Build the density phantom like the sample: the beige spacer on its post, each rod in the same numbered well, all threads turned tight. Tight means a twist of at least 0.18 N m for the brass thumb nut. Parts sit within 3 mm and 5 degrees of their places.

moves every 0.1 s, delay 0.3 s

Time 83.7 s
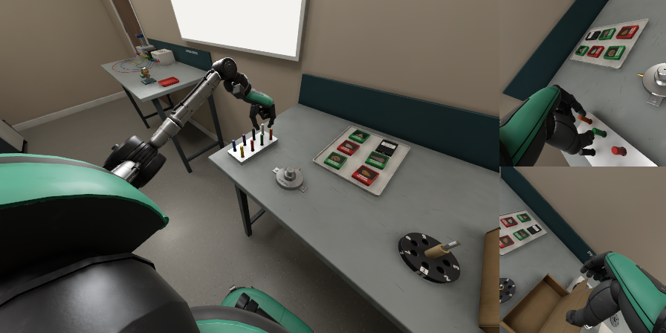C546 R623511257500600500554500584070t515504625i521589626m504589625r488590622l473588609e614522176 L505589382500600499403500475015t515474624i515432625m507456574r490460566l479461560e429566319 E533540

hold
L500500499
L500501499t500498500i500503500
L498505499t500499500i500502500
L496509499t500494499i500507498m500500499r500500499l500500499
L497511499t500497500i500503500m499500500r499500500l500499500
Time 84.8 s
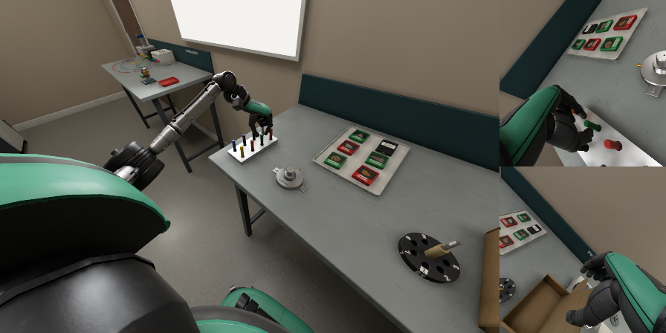C546 R623511257500600500554500584070t515504625i521589626m504589625r488590622l473588609e614522176 L504597382500600500403500475008t515470624i515437625m506457574r490460566l479460560e428568318 E533540

Lm500500501r500500501
Lt500502501i500498501m500500501r500500501l500500501
Lt500494499i501506498m500500499r500500499l500500499
Lt501489497i502511496m500500497r500500497l500500497
Lt501487496i502512496m500500497r500500497
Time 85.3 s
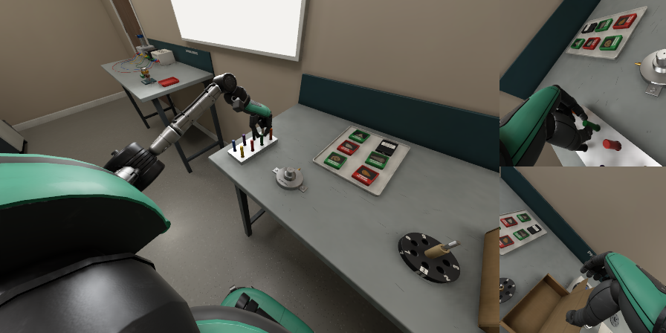C546 R623511257500600500554500584070t515504625i521589626m504589625r488590622l473588609e614522176 L504596382500600500403500475003t515467624i516441626m506456574r490460566l479461560e428568318 E533540

L499495500m500500497r500500497l501499497
L499487500m500500497r500500497
L500475499m500500497r500500497l501499498
L500464499m500500497r500500497l500500498
L503457496
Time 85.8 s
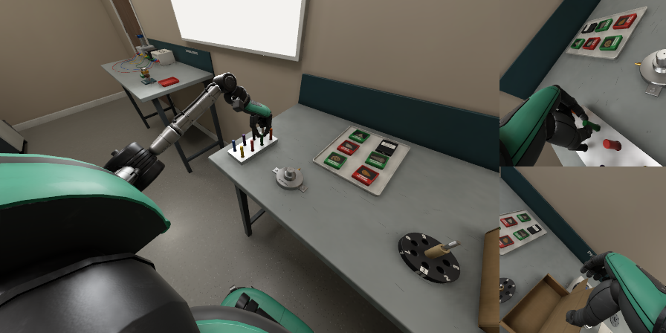C546 R623511257500600500554500584070t515504625i521589626m504589625r488590622l473588609e614522176 L504595382500600500403500475000t515465624i516443625m506456571r490460562l479460556e428567318 E533540

L509456488500501500500t501490497m500500497r500499497l500500498
L518467478500502500500
L527484468m500500497l500499498e506498503
L533496461500502501500
L535499459m500499498r499499499l500499499
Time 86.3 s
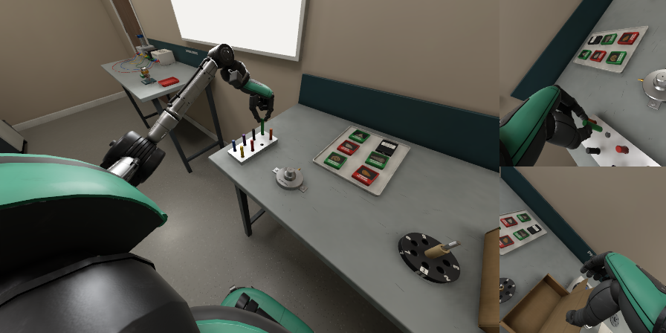C546 R623511257500600500554500584070t515504625i521589626m504589625r488590622l473588609e614522176 L507575379500600500403500476000t515465624i517443625m506456566r490459558l479460553e431562322 E533540

L535500460499502500500
L535500460
L535500460500501499500r500499499
L535500460500502499500
L535499460
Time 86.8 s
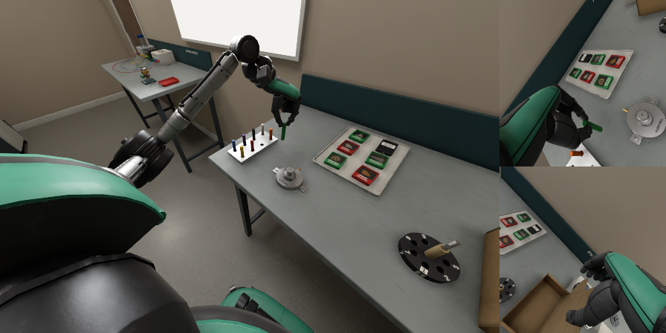C546 R623511257500600500554500584070t515504625i521589626m504589625r488590622l473588609e614522176 L527573356500600500402499479001t515465624i517443625m506455563r490458556l478459551e437565322 E533540

L535499460500502500500
L535500460500502500500
L534500459500502500500
L534500459
L535499460500502500500
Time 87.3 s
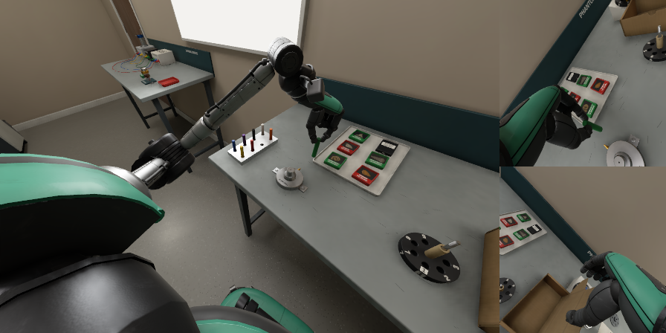C546 R623511257500600500554500584070t515504625i521589626m504589625r488590622l473588609e614522176 L544573336500600500402500482001t515465624i517443625m506455563r490457556l478459551e452567323 E533540

L535499460
L535500460500502499500
L535500460
L534499460500502500500
L534499459
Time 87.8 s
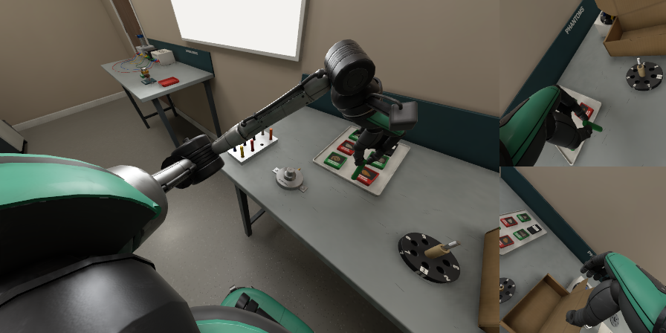C546 R623511257500600500554500584070t515504625i521589626m504589625r488590622l473588609e614522176 L564573314500600500401500485001t515465624i517443625m506455563r490457556l478459551e471567320 E533540

L535500459500502499500
L535500460
L535499460499502499500e534488482
L532504462e528482487
L527512468500501500500e520480493
